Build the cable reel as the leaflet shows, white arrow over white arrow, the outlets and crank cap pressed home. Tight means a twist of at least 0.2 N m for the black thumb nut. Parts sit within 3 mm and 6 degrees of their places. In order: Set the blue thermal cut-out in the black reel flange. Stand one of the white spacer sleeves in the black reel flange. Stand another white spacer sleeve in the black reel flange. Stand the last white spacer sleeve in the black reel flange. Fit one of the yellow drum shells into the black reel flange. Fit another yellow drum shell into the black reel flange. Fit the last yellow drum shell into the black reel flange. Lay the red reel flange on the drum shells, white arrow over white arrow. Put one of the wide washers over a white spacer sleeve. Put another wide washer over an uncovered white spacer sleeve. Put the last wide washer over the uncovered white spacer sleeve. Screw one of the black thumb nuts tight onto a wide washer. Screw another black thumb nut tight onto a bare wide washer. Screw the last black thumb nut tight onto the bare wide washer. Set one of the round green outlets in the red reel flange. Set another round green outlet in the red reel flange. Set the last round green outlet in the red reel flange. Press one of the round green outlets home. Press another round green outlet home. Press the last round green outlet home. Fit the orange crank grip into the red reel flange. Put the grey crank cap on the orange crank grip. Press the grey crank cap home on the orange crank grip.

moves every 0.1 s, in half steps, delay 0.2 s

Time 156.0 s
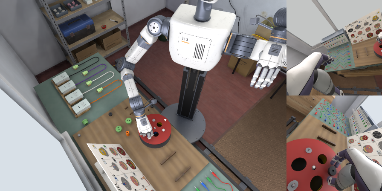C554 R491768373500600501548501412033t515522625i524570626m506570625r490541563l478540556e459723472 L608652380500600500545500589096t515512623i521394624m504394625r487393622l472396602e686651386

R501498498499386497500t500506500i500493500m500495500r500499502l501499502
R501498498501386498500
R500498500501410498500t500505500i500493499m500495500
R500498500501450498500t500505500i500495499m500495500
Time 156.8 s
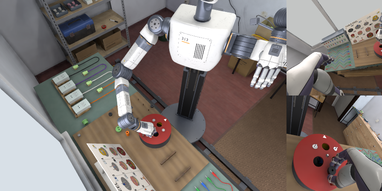C554 R491767373500600500600500507021t515527625i524564626m506563626r490540566l479539559e456712446 L608652380500600500545500589096t515512623i521394624m504394625r487393622l472396602e686651386

Rt503529489i498484495m500487494l501500497
R500500500500524500500r500500497l501500497
R500500500500568500500i497483494m499486494r500500497
R501500503500602500500t503520494i497487496m499490496r500500497l500500498
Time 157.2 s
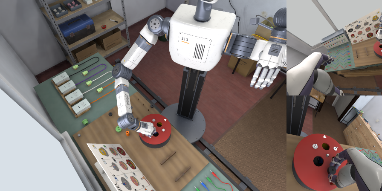C554 R491767372500600500600500505018t515530624i525563626m507563625r490540563l479539557e456712446 L608652380500600500545500589096t515512623i521394624m504394625r487393622l472396602e686651386

R501500503500614500500r500500497l500500498
R502500501498612499500t503521493r500500497l500501498e503530588
R503500499498610499500t504525491i498486495m499489495r500501497l500501498e539552577
R503500499500610500500t502514496i499492498m500494498r500500499l500500499e564564563
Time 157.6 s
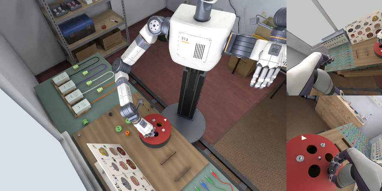C554 R491767373500600501579501439018t514530624i524563626m506562625r490540560l479539554e453716461 L608652380500600500545500589096t515512623i521394624m504394625r487393622l472396602e686651387

R503500499499612502500t500501500i500499500m500499500r500500501l500499501
R501498498499594502500t500498500i499503500m500502500
R500498500499554502500t501497500i499505500m500504500
R500500500502498501500t501495499i500508499m500507499r500500502l500500502
